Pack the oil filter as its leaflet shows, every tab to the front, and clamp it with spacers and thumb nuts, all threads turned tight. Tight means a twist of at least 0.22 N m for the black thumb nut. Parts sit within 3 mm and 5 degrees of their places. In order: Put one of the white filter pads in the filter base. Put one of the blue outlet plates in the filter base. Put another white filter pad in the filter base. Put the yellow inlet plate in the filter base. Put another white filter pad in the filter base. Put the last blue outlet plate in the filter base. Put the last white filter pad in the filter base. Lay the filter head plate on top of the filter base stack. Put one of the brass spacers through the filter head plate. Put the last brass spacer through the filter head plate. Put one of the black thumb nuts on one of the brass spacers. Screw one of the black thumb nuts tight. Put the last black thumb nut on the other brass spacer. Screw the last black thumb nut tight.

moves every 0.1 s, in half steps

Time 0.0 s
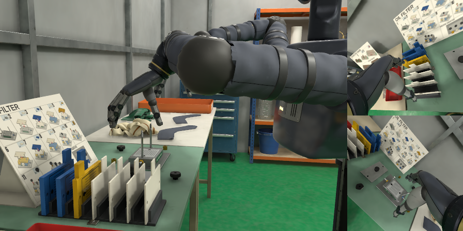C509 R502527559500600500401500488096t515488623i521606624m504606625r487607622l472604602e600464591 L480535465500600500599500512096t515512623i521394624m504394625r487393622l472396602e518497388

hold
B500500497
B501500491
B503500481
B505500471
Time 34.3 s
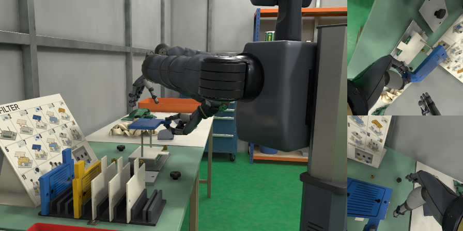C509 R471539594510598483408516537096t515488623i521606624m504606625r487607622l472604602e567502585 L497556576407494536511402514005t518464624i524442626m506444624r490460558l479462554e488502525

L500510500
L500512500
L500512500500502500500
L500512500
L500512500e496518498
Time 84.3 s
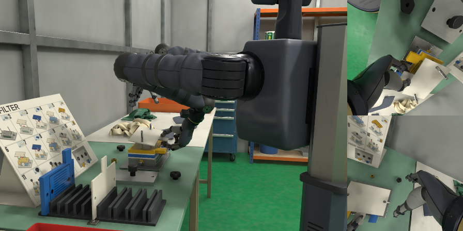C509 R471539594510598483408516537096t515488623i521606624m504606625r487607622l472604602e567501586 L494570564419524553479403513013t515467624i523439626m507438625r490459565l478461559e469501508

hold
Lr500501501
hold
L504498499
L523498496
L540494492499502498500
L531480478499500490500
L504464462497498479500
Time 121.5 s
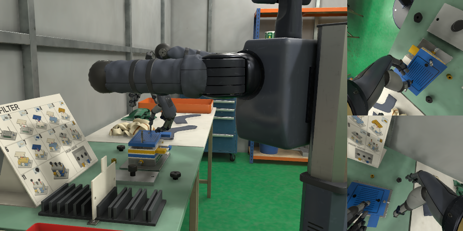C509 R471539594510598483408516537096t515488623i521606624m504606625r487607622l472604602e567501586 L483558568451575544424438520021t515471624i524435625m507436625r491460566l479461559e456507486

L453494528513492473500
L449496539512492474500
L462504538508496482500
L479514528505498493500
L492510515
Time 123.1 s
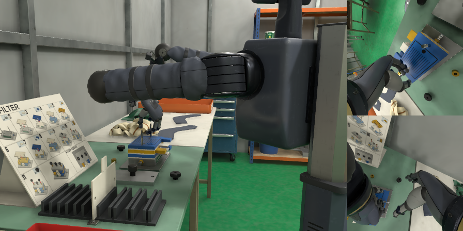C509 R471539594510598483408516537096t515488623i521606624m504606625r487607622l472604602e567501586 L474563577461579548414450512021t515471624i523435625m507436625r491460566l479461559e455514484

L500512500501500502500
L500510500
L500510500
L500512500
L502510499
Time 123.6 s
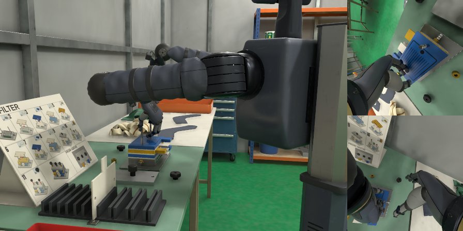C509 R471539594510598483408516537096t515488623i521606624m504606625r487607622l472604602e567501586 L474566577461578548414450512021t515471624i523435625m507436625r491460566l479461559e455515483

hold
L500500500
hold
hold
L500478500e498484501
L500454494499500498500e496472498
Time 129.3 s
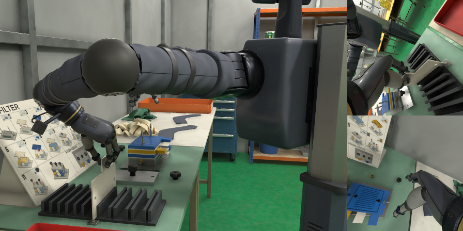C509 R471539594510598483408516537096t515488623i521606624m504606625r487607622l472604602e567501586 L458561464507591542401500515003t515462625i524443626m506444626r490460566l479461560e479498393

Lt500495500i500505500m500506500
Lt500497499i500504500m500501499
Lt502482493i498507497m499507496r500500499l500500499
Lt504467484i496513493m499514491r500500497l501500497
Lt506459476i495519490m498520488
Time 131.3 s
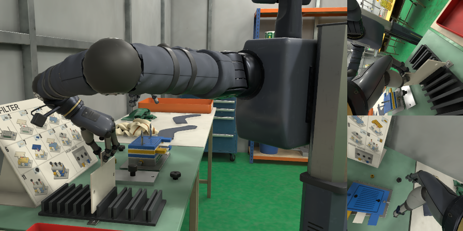C509 R471539594510598483408516537096t515488623i521606624m504606625r487607622l472604602e567501586 L458556464507591542401500515000t516459624i526447625m507446625r490460562l479462555e479498393

L501466510501500504500
L501466523501502510500
L502470554500502518500
L508476586502500527500
L514484602505500533500
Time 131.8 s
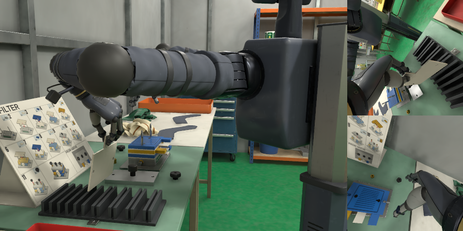C509 R471539594510598483408516537096t515488623i521606624m504606625r487607622l472604602e567501586 L458548478491590543403483516000t516459624i526447625m507446625r490460562l479462555e476499396

L516490605504502536500
L520492606504502536500
L525494605504500536500
L529496601504500536500
L534496600504502536500
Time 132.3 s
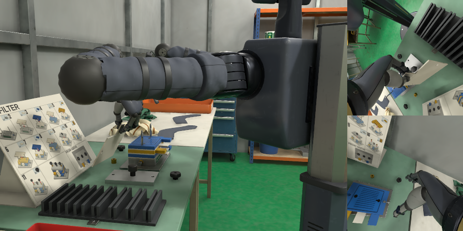C509 R471539594510598483408516537096t515488623i521606624m504606625r487607622l472604602e567501586 L464546507463581545414451516000t516459624i526447625m507446625r490460562l479462555e462505413

L535498596504502539500
L538500591504502539500e456512612
L540500587504502536500
L540502584504500536500
L542504580503500537500
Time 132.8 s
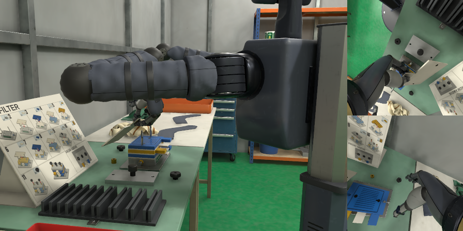C509 R471539594510598483408516537096t515488623i521606624m504606625r487607622l472604602e567501586 L473546532438562548437424515000t516459624i526447625m507446625r490460562l479462555e451509446

L544504576503502537500
L543506571503502537500
L543510569503502537500
L545512564503502537500
L544512560504502536500e540486614
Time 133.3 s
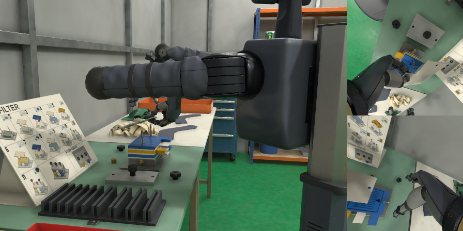C509 R471539594510598483408516537096t515488623i521606624m504606625r487607622l472604602e567501586 L484547551421535550467406513000t516459624i526447625m507446625r490460562l479462555e454511482

L543514556504502536500e548464609
L541518551504502536500e552460603
L536524542503502531500e558466590
L529528533501500526500e550476570
L518526521502500517500e539486548
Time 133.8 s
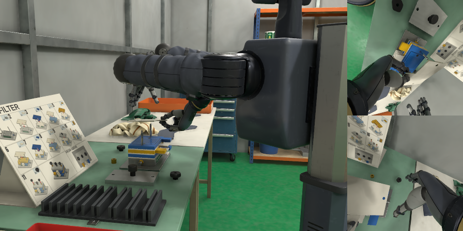C509 R471539594510598483408516537096t515488623i521606624m504606625r487607622l472604602e567501586 L493552564415509552496401511000t516459624i526447625m507446625r490460562l479462555e469502508

L511524509501502510500e523492527
L504514502
L501502502
hold
L502500499500500500500
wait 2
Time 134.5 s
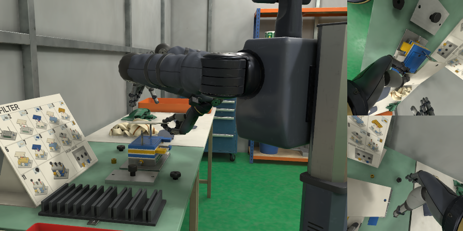C509 R471539594510598483408516537096t515488623i521606624m504606625r487607622l472604602e567501586 L494555564415506552499401510000t516459624i526447625m507446625r490460562l479462555e472501512

hold
L500504500509502498500e497490497
L500508500517504496500e500482497
L500510500517504496500e500488497
L502508499515502495500
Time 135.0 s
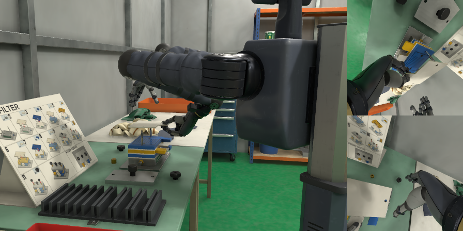C509 R471539594510598483408516537096t515488623i521606624m504606625r487607622l472604602e567501586 L495556565416502554497400500000t516459624i526447625m507446625r490460562l479462555e472499511

L502504499509502498500
hold
hold
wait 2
L501502502
L500506503
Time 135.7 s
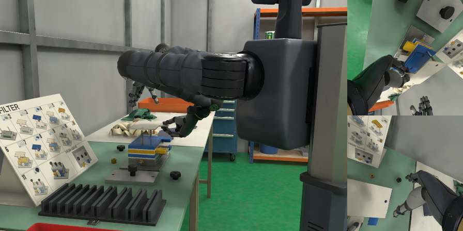C509 R471539594510598483408516537096t515488623i521606624m504606625r487607622l472604602e567501586 L495557565417502555496400497000t516459624i526447625m507446625r490460562l479462555e471500511

L501510502
L500510500
L502508499
hold
L501502502
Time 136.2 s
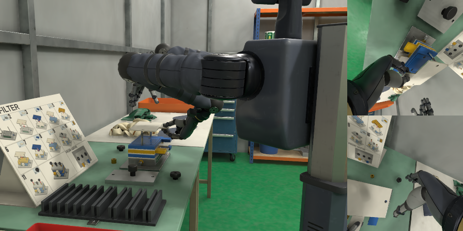C509 R471539594510598483408516537096t515488623i521606624m504606625r487607622l472604602e567501586 L495559565417501555496400497000t515459624i526447625m507446625r490460562l479462555e472501511

L498502501
L497504500
L497504497
L500510497
L502514499
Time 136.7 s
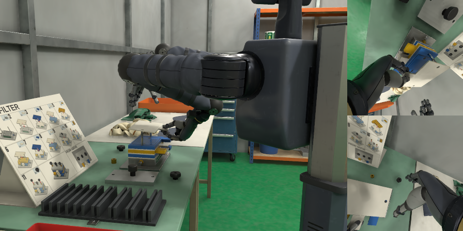C509 R471539594510598483408516537096t515488623i521606624m504606625r487607622l472604602e567501586 L495561565417501555496400497000t515458624i526447625m507445626r490460562l479462555e472502511

L501510502
hold
hold
hold
L500490500499500493500
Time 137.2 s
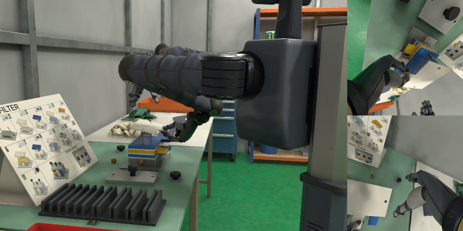C509 R471539594510598483408516537096t515488623i521606624m504606625r487607622l472604602e567501586 L495561565417502555496400497000t515458624i526447625m507445626r490460562l479462555e472503512

L500480500497500487500
L500478500496500483500
L500478500498500483500
L500478500498500486500
L500480500498500489500
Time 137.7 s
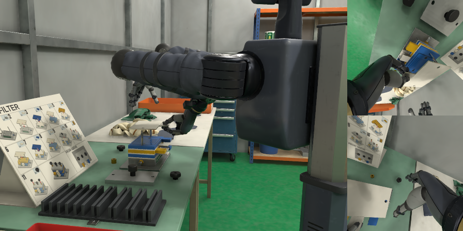C509 R471539594510598483408516537096t515488623i521606624m504606625r487607622l472604602e567501586 L495556565418516555481402500000t515458624i526447625m507445626r490460562l479462555e467499506

L500490500499500493500
hold
L500500500
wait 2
L500504500501500504500
L500510497501502507500
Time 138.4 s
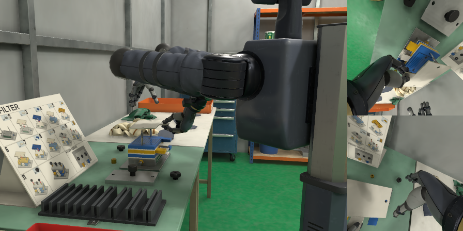C509 R471539594510598483408516537096t515488623i521606624m504606625r487607622l472604602e567501586 L495556565418516555480402500000t515458624i526447625m507445626r490460562l479462555e467498505

L499514498
L497512500
L497508497
L502504496
hold
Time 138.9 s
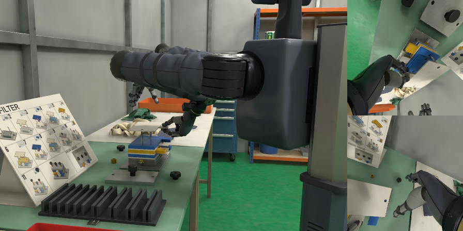C509 R471539594510598483408516537096t515488623i521606624m504606625r487607622l472604602e567501586 L494558564418515556482402500000t515458624i526447625m507445626r490460562l479462555e467500506

L504500499
hold
L504500502
L503502503
hold
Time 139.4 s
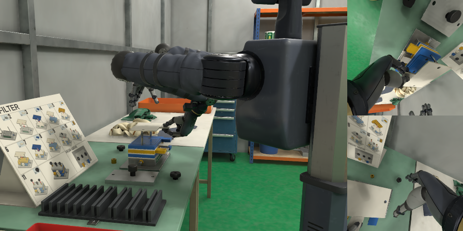C509 R471539594510598483408516537096t515488623i521606624m504606625r487607622l472604602e567501586 L495559565418515556482402500000t515458624i526447625m507445626r490460562l479462555e467500506

L500500503
L498500504
hold
L497502503
L494502502
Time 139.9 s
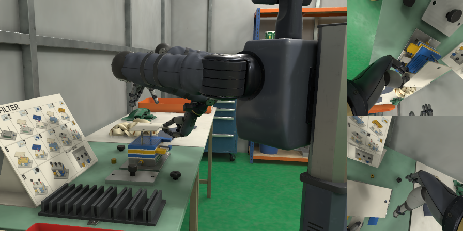C509 R471539594510598483408516537096t515488623i521606624m504606625r487607622l472604602e567501586 L495559565418515556482402500000t515458624i526447625m507445626r490460562l479462555e468500507

L493502501
hold
L494502500
L496502498
hold
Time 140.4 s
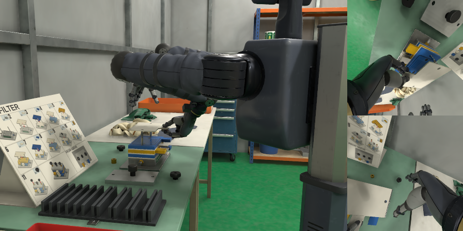C509 R471539594510598483408516537096t515488623i521606624m504606625r487607622l472604602e567501586 L495559564418515556482402500000t515458624i526447625m507445626r490460562l479462555e467501506

L501504502
L503506503
L503508503
L501508502
hold
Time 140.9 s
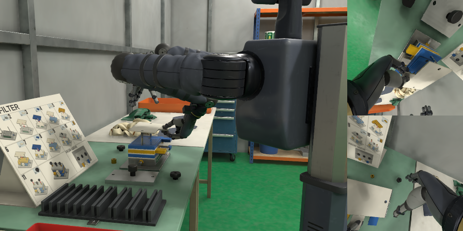C509 R471539594510598483408516537096t515488623i521606624m504606625r487607622l472604602e567501586 L495561564418514556483402500000t515458624i526447625m507445626r490460562l479462555e467502506

hold
hold
L501516504500502497500
L501530504499502493500
L501524504498502486500
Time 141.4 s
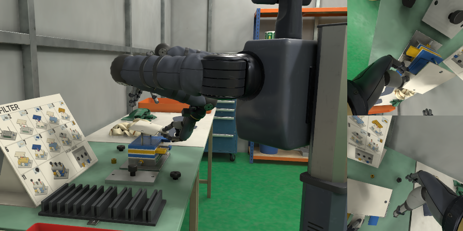C509 R471539594510598483408516537096t515488623i521606624m504606625r487607622l472604602e567501586 L494564564419516556481402500000t515458624i526447625m507444627r490460562l479462555e467503506

L502514506497502481500
L504508505497502479500
L504506507499502480500
L503506510500500487500
L505504509499500493500
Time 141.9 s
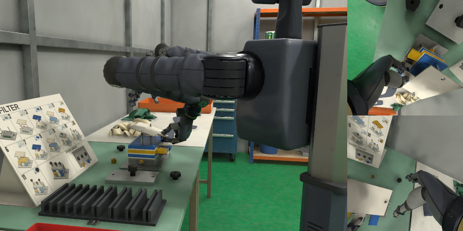C509 R471539593510598484408516537096t515488623i521606624m504606625r487607622l472604602e567501586 L494566564422528556467405501000t513457623i526447624m508442627r490460562l479462555e463504500

L506504510
hold
L505504509t506471485i495513494m497518491
L502502506t502489496i498505498m499507497
L500500503t500501500i500499500m501500500
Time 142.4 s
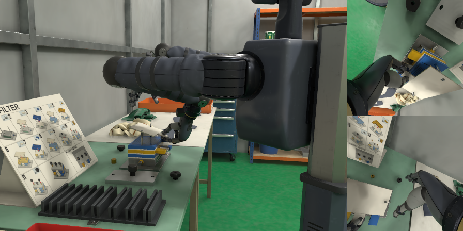C509 R471539593510598484408516537096t515488623i521606624m504606625r487607622l472604602e567501586 L494566564422528556467406501000t512458623i526448624m505441628r490460562l479462555e463504500

L500498503500500500500t501502500i500497500m502498499
Lt500503500i500497500m501497499
Lt500504500i500496500m500497499
Lt501508500i499493500m500497498r500500502l500500502
Lt502507500m499499498l500500503
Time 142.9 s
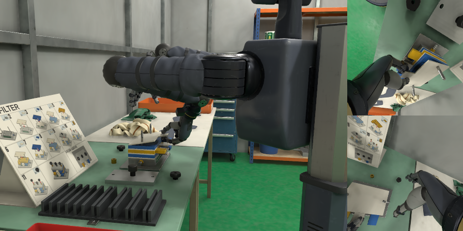C509 R471539594510598483408516537096t515488623i521606624m504606625r487607622l472604602e567501586 L494566564422528556467406501009t513463624i526441625m508437627r490460562l479462555e463504500

Lt502504501i498496501m499501499r500500502
Lr500500502l500499503
Li499501501m499502500r500500502
hold
Ll500500501
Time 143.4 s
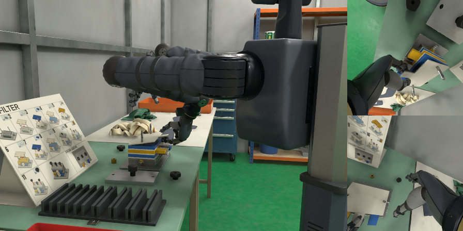C509 R471539594510598483408516537096t515488623i521606624m504606625r487607622l472604602e567501586 L494566564422528556467406501014t515467625i524439626m506438626r490460566l479461559e463504500

hold
L502500499
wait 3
L521500500
L541500499500500497500
L544500499
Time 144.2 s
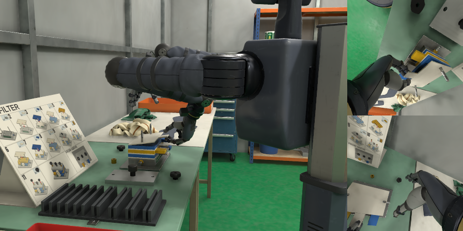C509 R471539594510598483408516537096t515488623i521606624m504606625r487607622l472604602e567501586 L498566564422529556466406501014t515467625i524439626m506439626r490460566l479461560e464505503

L534500500
L518500500
hold
hold
R519492507 L501488489497496490500t500503500i500497500m500497500
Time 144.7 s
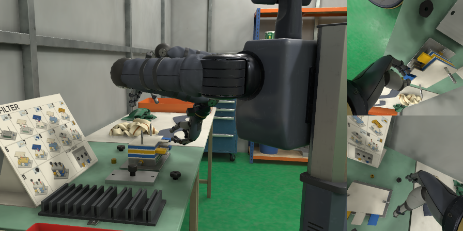C509 R471539594510598483408516537096t515488623i521606624m504606625r487607622l472604602e567501586 L503566564422529556465406501014t515467625i524439626m506439626r490460566l479461560e467505506

R544484518 L500476476492492478500t500512500i500489500m500488500
R572476528 L490474461486488465500t500520500i500481500m500481500
R590472534 L477478451482482455500t500520500i500480500m500481500
R598470537e591494551 L463482445481480450500e448490400
R601468537e593492544 L455488438481480450500
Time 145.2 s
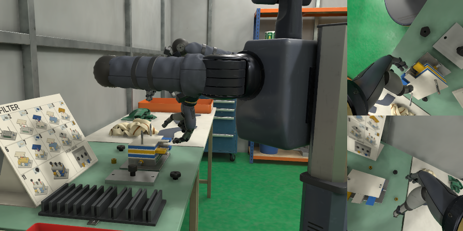C509 R490533602510598484408515537096t515488623i521606624m504606625r487607622l472604602e586501598 L499561552432562540435424506056t515489625i524417626m506417626r490460566l479461560e456503488

R602468539e597492536 L447492435483480449500
R602470539 L440500433481480448500
R599470539 L431504432480480449500
R592472537 L427510433480480449500
R579478530 L427516433481480450500
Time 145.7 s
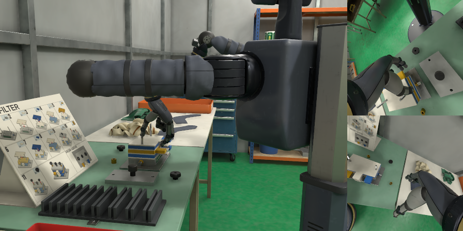C509 R518525612510598484408515537096t515488623i521606624m504606625r487607622l472604602e611500606 L483562533466592516406465501060t515491625i524415626m506416626r490460566l479461560e450507456

R562482523 L430520437481480453500e504512425
R543488516 L439524447483484459500
R528492511 L452528459488488468500
R512496505 L469528476490492479500
L484524487494494490500
